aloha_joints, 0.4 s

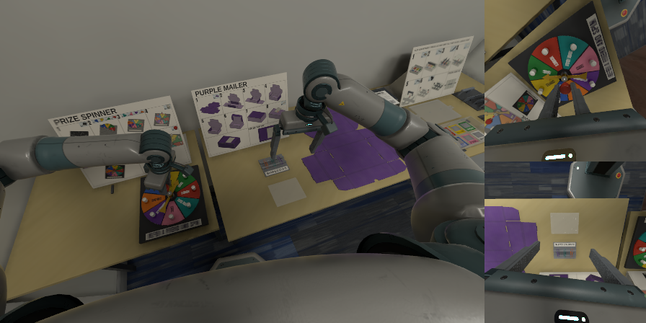R joints 53 46 -49 130 -103 115 -107, 462 -243 1019, 0 0 -100, 0 100 0, 128. L joints 72 40 -97 126 63 -98 162, 462 219 904, 7 25 -97, -96 28 0, 28. Torso joints 805. Base. Camera 125 -12 1517, 55 -9 -83, -17 -99 0
[1.253, 0.690, -1.700, 2.200, 1.095, -1.705, 2.832, 0.22, 0.921, 0.795, -0.861, 2.272, -1.795, 2.002, -1.875, 1.00, 0.805, 0.000, 0.000, 0.000]

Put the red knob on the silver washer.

[1.213, 0.680, -1.719, 2.171, 1.037, -1.679, 2.830, 0.14, 0.921, 0.795, -0.861, 2.272, -1.795, 2.002, -1.874, 1.00, 0.805, 0.000, 0.000, 0.000]
